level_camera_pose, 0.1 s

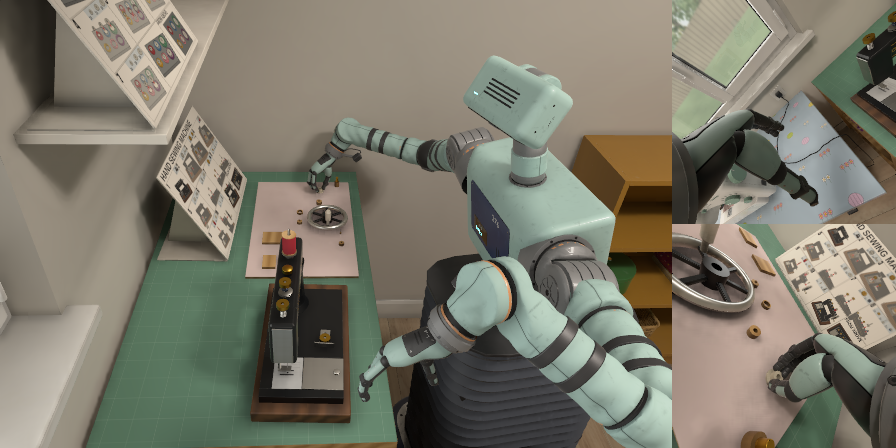R -23 943 1483, 0 100 0, -90 0 -43, 10, tips 13 29 104, 19 51 105, 6 51 105. L 107 623 475, 0 100 0, 98 0 18, 81, tips 13 10 103, 18 -89 104, 3 -90 105. Base. Camera 966, 2 59 81, 100 -3 0
R494736621500600500410500457010t500500500i500500500m500500500 L527656369500600500598500518081t500500500i500500500m500500500 B500500500

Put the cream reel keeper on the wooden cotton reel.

R494735620500600500410500457000t500505499i500497499m500496499
